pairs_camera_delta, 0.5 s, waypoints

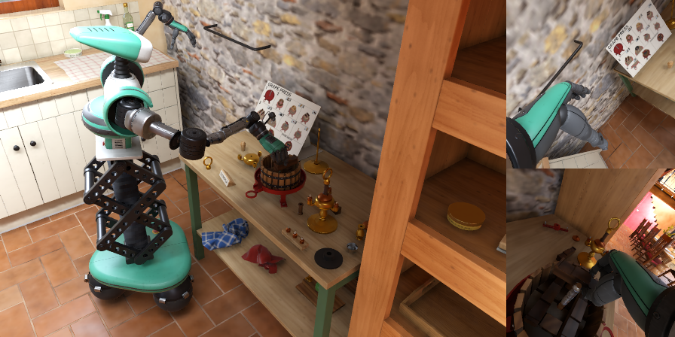R 124 -26 1824, 27 83 49, 66 21 -72, 12, tips 15 27 124, 15 63 125, 7 45 63, -10 43 56, -22 42 51. L -368 -644 2266, 0 84 54, -95 17 -26, 96, tips 15 12 123, 21 -106 124, 4 -106 125, -13 -107 122, -28 -104 102. Base. Camera 1889, -1 -84 -55

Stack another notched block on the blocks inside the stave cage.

R: position x=+2 y=+24 z=+11 rotation rx=+0.0 ry=+0.0 rz=-0.1 grip=-12 thumb thumb_x=+2 thumb_y=+20 thumb_z=-6 index index_x=+3 index_y=-18 index_z=-6 middle middle_x=+0 middle_y=+0 middle_z=+0 ring ring_x=+0 ring_y=-1 ring_z=+0 little little_x=+1 little_y=+0 little_z=+1 | L: position x=+1 y=+0 z=+0 rotation rx=+0.1 ry=+0.1 rz=-0.1 | base forward=+0 left=+0 turn_left=+0.0
